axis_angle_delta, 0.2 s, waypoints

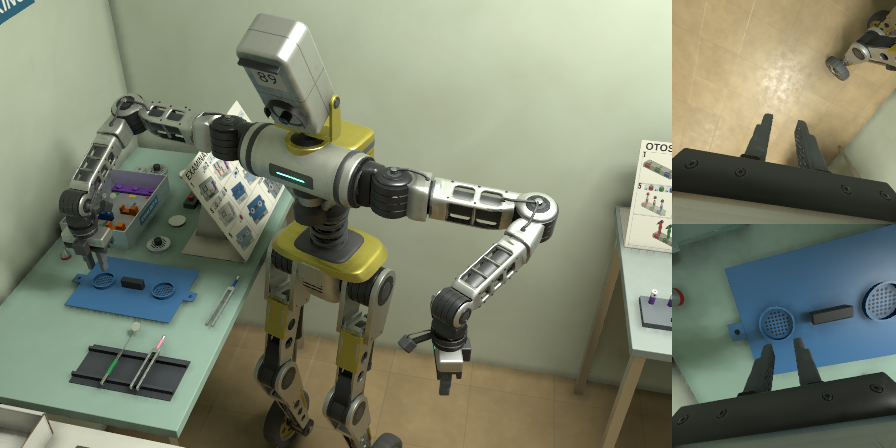R 326 -471 907, -9 -4 -100, -33 95 -1, 26. L 248 458 949, 1 1 -100, -85 -52 -1, 29. Base. Camera 1185 808 2105, -67 -43 -61, -53 85 -1

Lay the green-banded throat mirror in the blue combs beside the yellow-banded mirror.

right position: 3.6 4.4 -0.1; rotation: 0.07 0.99 -0.09 0.7
left position: 0.0 0.0 0.0
